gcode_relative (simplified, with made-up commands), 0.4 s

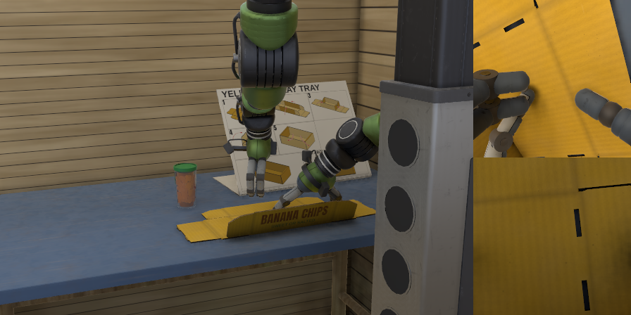R 444 -37 791, 53 -4 -85, -2 -100 3, 126, tips 0 -89 137, 12 82 142, -12 88 138. L 494 65 824, -21 14 -97, 84 -48 -25, 36, tips 0 27 130, 12 -26 131, -12 -26 131. Base. Camera -761 614 1263, 90 -36 -24, -37 -93 -1

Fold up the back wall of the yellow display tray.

T2 G91 G1 X33.1 Y-0.8 Z-6.1 A-0.1 B0.1 C0.2 S36.4
M100 (base) 0.3 0.2 0.0
